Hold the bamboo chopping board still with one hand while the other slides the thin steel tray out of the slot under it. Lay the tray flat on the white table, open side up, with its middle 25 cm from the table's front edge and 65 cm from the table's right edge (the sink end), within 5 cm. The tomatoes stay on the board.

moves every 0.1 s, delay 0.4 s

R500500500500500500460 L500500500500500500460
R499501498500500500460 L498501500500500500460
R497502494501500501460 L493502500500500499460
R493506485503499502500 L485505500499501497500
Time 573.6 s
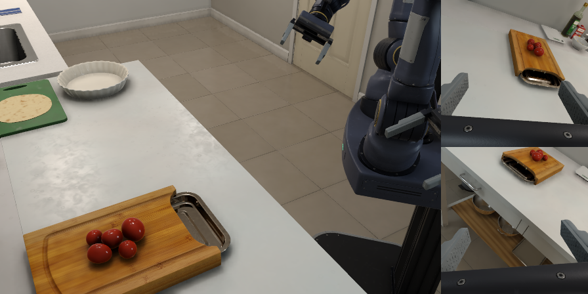C534 R559622556454542422413461530110e651554605 L582612408408532478468471590110e612549481

R489510477504498503460 L476508500499502496500
R484513468506498504460 L466511499499503495460
R479516460507498505460 L457514499498503493460
R477518455508497505462 L451516499498503492460
R476519454508497505500 L450516499498503492463
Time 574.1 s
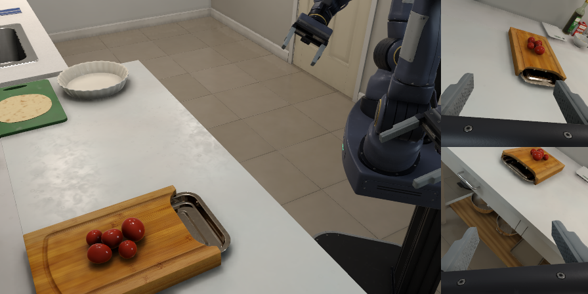C534 R555626549454544423414457527067e646554605 L574615408409536479469474591075e613549482

R476519453508497506500 L449517499498503491500
R476519453508497506500 L450517499498503491500
R476518454508497506500 L450516499498503492500
R476518454508497506500 L450516499498503492500
R476518454509497506500 L450516499497504492500
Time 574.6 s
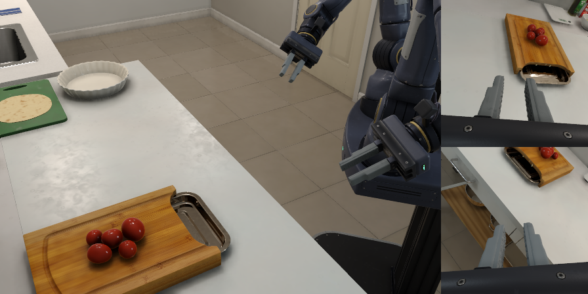C534 R544634527454550427417447517022e623554599 L551622407413547483471480594017e616549479

R477518455508497506500 L451516499497504492500
R477518454508497506500 L451516499498503492500
R476518454508498506500 L450516499498503492500
R475517455508498507500 L450515499498503492500
R476516455508497507500 L451515499498503492500
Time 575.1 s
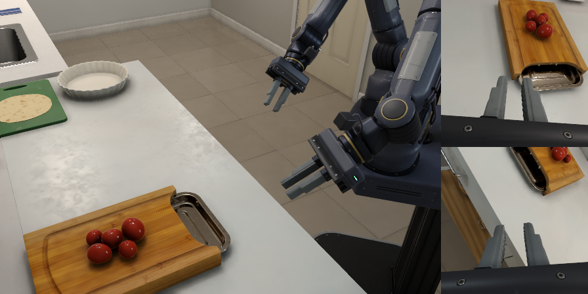C534 R531644503453556432422438503022e601558582 L525632406420559487475488596017e611551464

R476516455508497506500 L451516500498503492500
R475517455508497506500 L452517499498503492500
R475517456508497506500 L455519499498503493500
R475516455508497506500 L459523499498503494500
R475515455507497506500 L466527500498502495500e463523486
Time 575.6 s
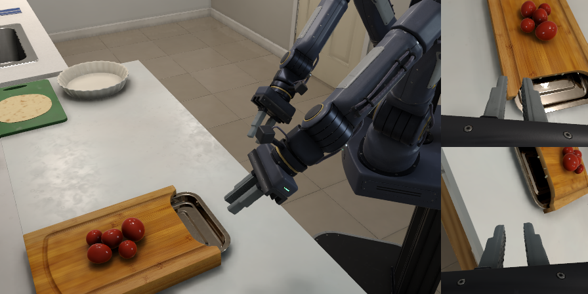C534 R518656477450561439429430488022e589568559 L496642405431571489480495598017e597558446

R475516454507497507500 L473531499499501496500
R477515459507498506500 L480532498499501498500
R481512465506498505500 L486531499
R486508475504498504500 L492525500
R491505484503499503500 L496517500
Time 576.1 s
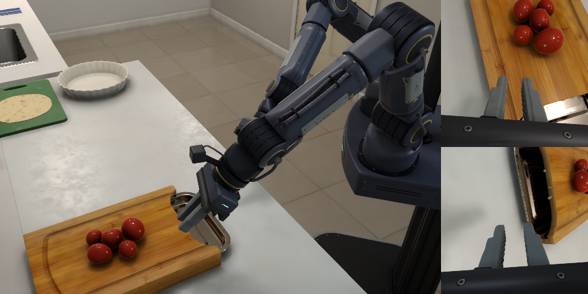C534 R506664455448565444437427475022e572592549 L478654404437577490483499599017e577569438

R495501493 L499507500
hold
R500498500
hold
L501499501
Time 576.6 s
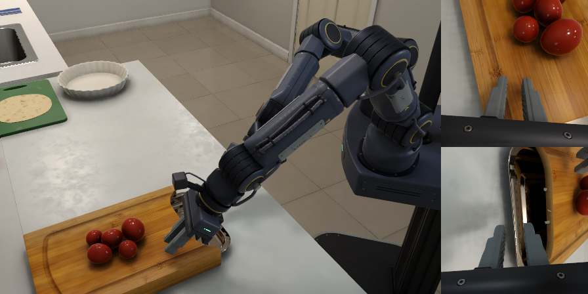C534 R499669443446566448441426468022e570607538 L473666404438578490484500599017e570576435

hold
R502499501500500501500
R503498502 L502498502
hold
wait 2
L501500500
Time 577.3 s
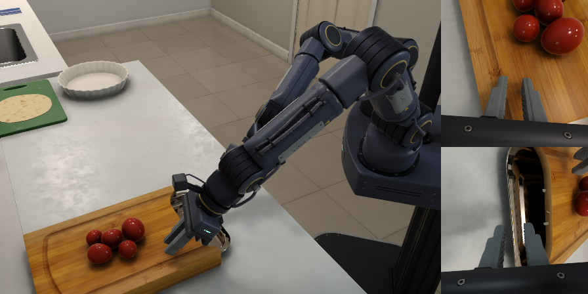C534 R499669443445566448441426468022e570607538 L473666404438578490484500599017e570576435

L502505500
L502509501
L502512501
L502511501
L502510501
L502511501
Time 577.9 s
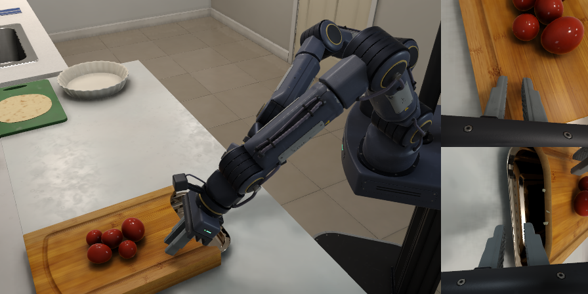C534 R499669443445566448442425468022e570607538 L474667404438578490484500599017e570577434

hold
hold
hold
R499501499 L502512501
R497504497500500499500
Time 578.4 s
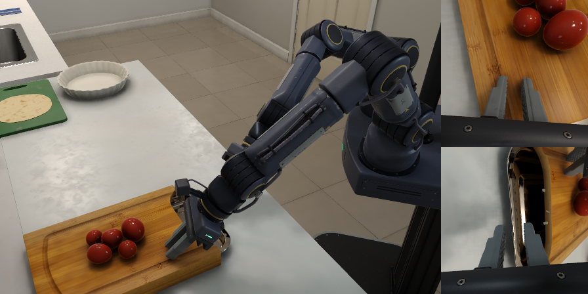C534 R500669443445565448442425468022e570607538 L474669404436576490484500599017e569578433

R494508493 L502510501
R491511491 L502509501
R490512489
R491511491500500499500 L502508501
R493509493 L502507501
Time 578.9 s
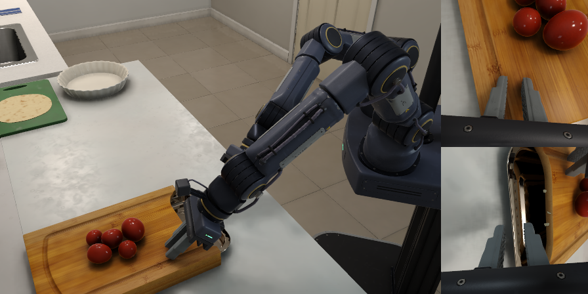C534 R498671442446566448441426468022e569611536 L474669404436576490484500599017e570578433

R495506496500500500478
R498503498
R499503499
hold
hold
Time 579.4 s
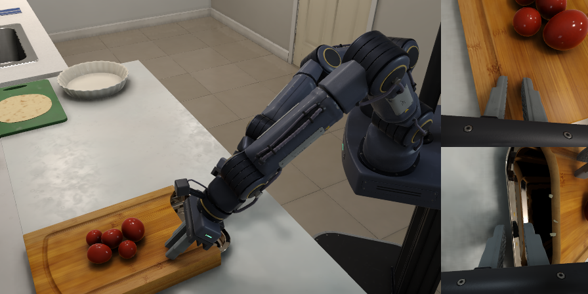C534 R494676437446567448440427468022e571623530 L474669404437577490484500599017e569578433

L502508501
hold
hold
hold
R505500502
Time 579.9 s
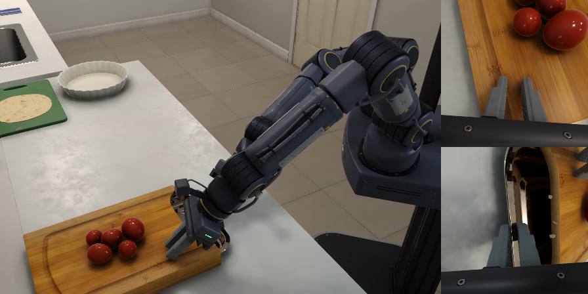C534 R493676437446566448441426468009e571624529 L474669404437577490484500599017e569578433

R510499505
R519499510502500498500
R527498515502500497500e499462516
R536499520503499496500e504454516
R541500523503499495500e508454515
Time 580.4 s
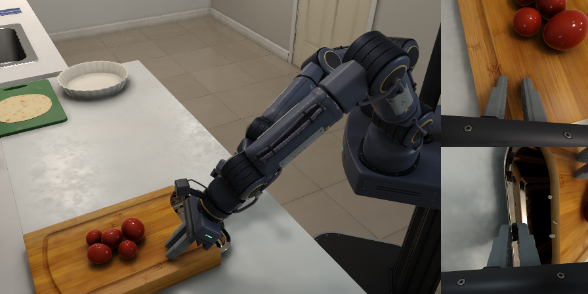C534 R495676438445566448441426468009e570622531 L474669404437577490484500599017e569578433

R545500525503500495500e513455513
R546500525504500495500e516459510
R546500525504500495500
R545501525503500495500
R544501524503500495500
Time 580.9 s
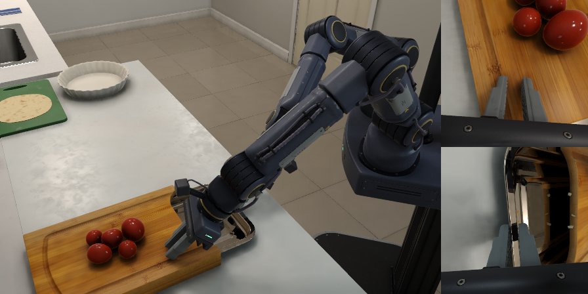C534 R512676447449569449438429466010e574598538 L474669404437577490484500599017e569578433

R543501523503500495500
R539501521503500496500
R534501518e525480497
R531501516502500498500e525482496
R528502514e516487501
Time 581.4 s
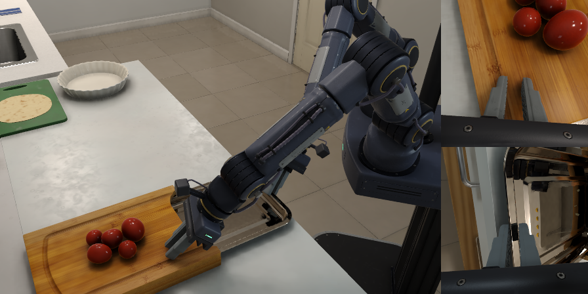C534 R536676461454575453433436463010e586580540 L474669404437577490484500599017e569578433

R520502512501500498500
R514501508
R508502505
hold
hold
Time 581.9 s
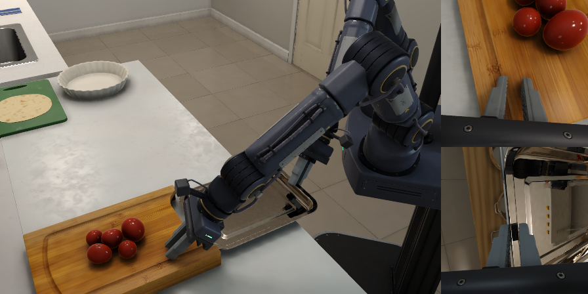C534 R549676467456577454431438462010e597571540 L474669404436577490484500599017e569578433

hold
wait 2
R501503503
R501504503
hold
hold
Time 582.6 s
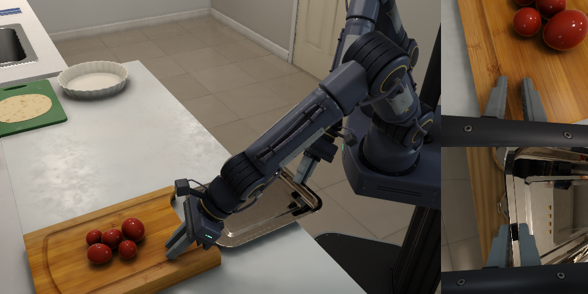C534 R550676468456577454431438463010e597571540 L474669404436577490484500599017e569578433

R500501506 L503502501
R497500511 L504496501
R492499521 L506483502
R487499529 L507469502500500499540
R483499537 L510462503500500500540
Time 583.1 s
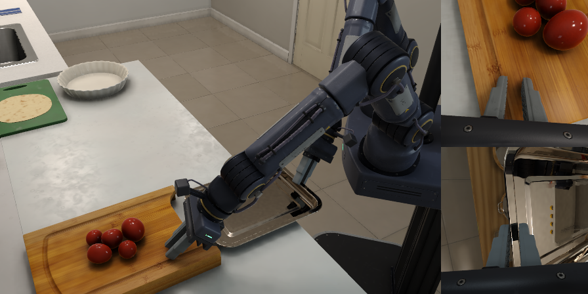C534 R549677469456577454431438462010e596571541 L474669404437577490484500599017e569577433

R480500541 L513463502500500500540
R478501545 L516464503500500500540
R477501546 L518466503500500500540
R477500545 L519468503500500500540
R478500544501501498500 L518470503500500500540
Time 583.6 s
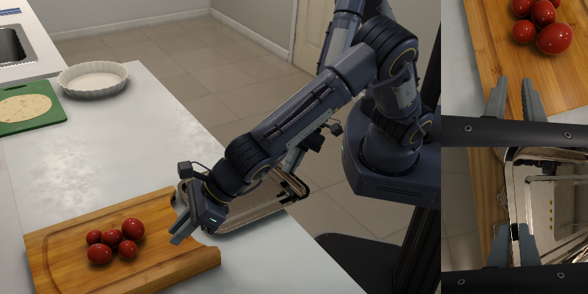C534 R540676485457577454432438461011e590570554 L478654405438578490484500599038e576570438

R478501544 L514477503500500500540
R476501543500502498500 L509485502500500500536
R471501542 L505492501
R466501537500502499500
R461500528
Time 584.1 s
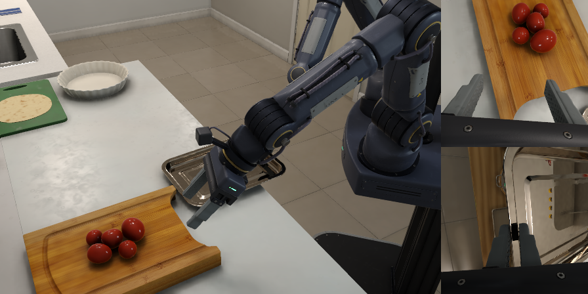C534 R528676508457578454431439461011e585569571 L486639406438578490484500599096e586562444

R456500520500502500500
R454500510499501501500
R451500505499501502500
R452499501499501502500
R452499500499501502500
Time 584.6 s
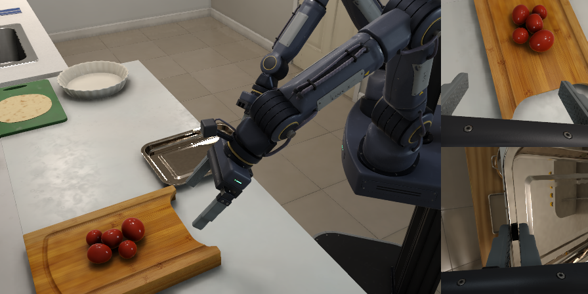C534 R507676523457578455430439462011e582572572 L487638406438578490484500599110e587561445

R451499499
R451499499499501502500
R458499499 L501499501
R466500500
R476501500
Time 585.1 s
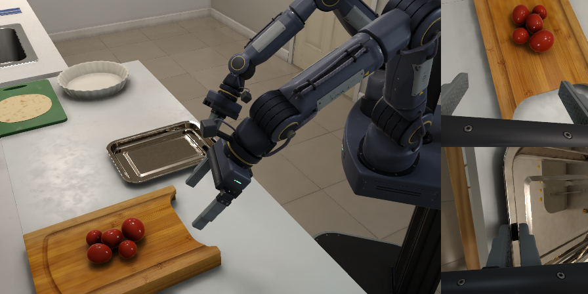C534 R484676523455576454432437463010e572585565 L487638406438578490484500599110e587561445

R486502500
R494503501500500501500
hold
hold
R501499501500501499500
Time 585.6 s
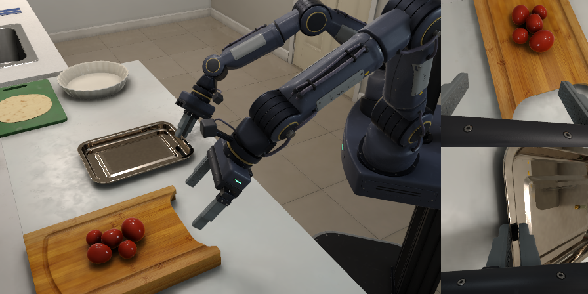C534 R468676522453575453433435464010e565598561 L487638406438578490484500599110e587561445

hold
hold
hold
hold
R502499501500500499514
R502499501500499500500
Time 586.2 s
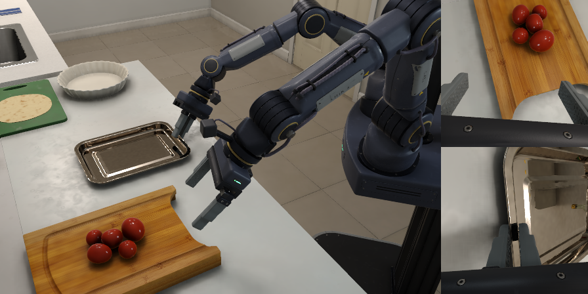C534 R467676522452574453434434464010e565599561 L487639406438578490484500599110e587561445

hold
hold
hold
hold
R502501501500500500504
R504499502
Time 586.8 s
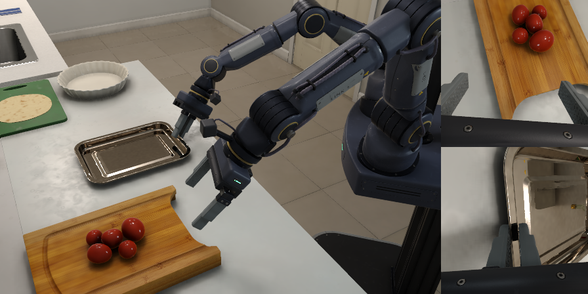C534 R467676523452574452434434464021e565598562 L487638406438578490484500599110e587561445

R507498505500499499540
R511490509500499499540
R517484515501500498540
R523472518501500499540
R525458515500500500539
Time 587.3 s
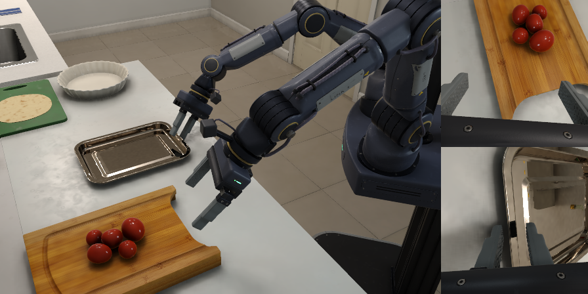C534 R467675523452573452435434464041e565597562 L487639406438578490484500599110e587561445

R524456512
R521462509
R516470507
R510480505
R506490503
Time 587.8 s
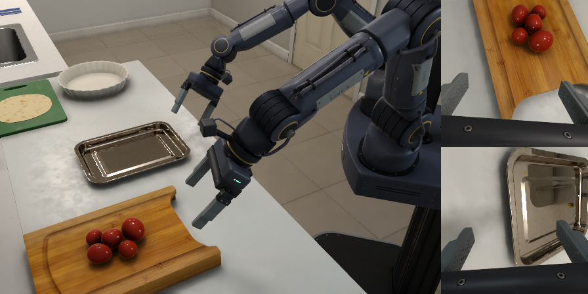C534 R477660530453574452434435463110e575581567 L487638406438578490484500599110e587561445

hold
hold
hold
hold
R501498500
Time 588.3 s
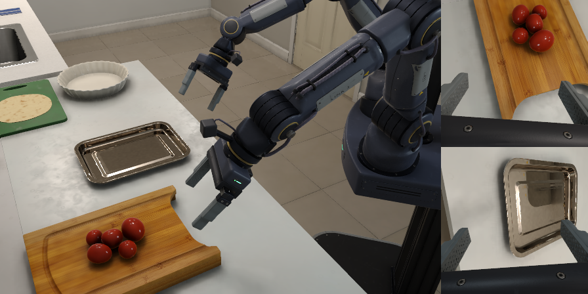C534 R482651532453575452434435463110e580574569 L487639406438578490484500599110e587561445

R501497500
R501497500
R501497500
hold
hold
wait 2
